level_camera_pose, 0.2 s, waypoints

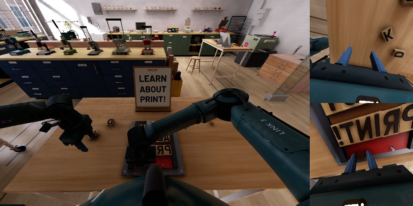R -51 498 173, 0 100 0, 100 0 1, 30. L -294 425 237, 0 100 0, -2 0 100, 55. Base. Head 0 40. Camera 533, 0 64 77, 100 0 0
R487624293500600500600500501030 L427606309500600500498500600055 B500500500 E500500

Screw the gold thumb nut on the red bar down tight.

R487624293500600500587500550030
